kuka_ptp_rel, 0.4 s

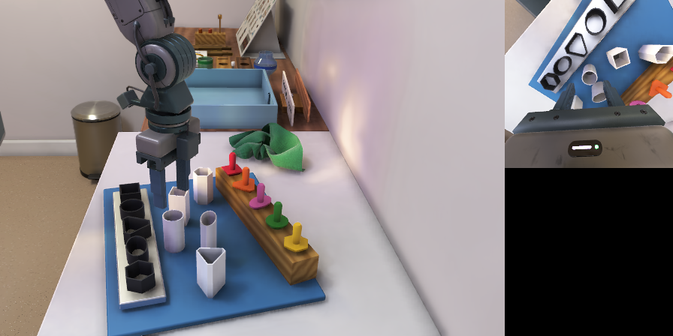R joints 0 36 -18 118 22 30 7, 484 -116 132, -1 1 -100, 67 74 0, 54. Torso joints 570. Base. Camera 427 -801 552, 24 84 -48, 97 -26 3

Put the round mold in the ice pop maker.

PTP_REL {A1 0.89, A2 5.11, A3 1.25, A4 -0.33, A5 5.11, A6 -4.29, A7 4.35}
